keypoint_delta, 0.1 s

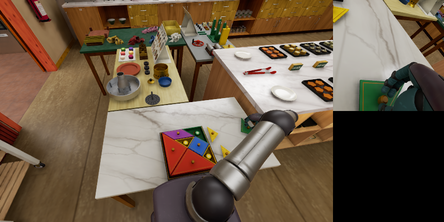R 569 789 528, 0 100 0, -63 0 78, 17, tips 15 31 124, 24 63 126, 7 63 125, -10 40 66, -21 39 60. Base. Camera 825, 0 76 65, 100 0 0

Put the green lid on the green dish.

R499507500496500505506500494t500504500i500494500m500495500r500500500l500500500 B500500500
